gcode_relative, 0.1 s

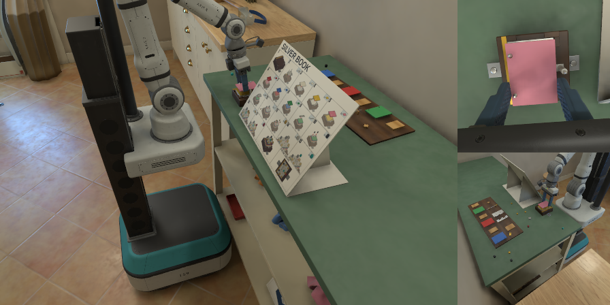R 352 1 917, 18 -1 -98, 0 -100 1, 55. Base. Camera -38 -1033 1506, 23 73 -64, 95 -31 -1

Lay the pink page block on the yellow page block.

G91 G1 X0.0 Y0.0 Z-2.6 A0.0 B0.0 C0.0 S46.1
